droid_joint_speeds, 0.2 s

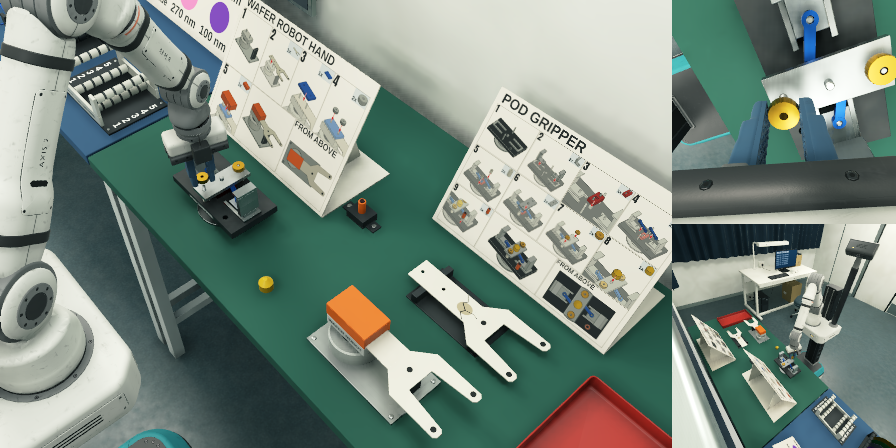R joints -24 33 118 1 30 129, 481 191 113, -1 0 -100, 96 -26 -1, 23. Torso joints 605. Base. Camera 24 -737 1142, 42 49 -76, 75 -66 0

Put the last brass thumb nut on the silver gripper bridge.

[0.00, 0.04, 0.00, 0.00, -0.04, 0.00, 1.00, 0.000, 0.000, 0.000, 0.00]
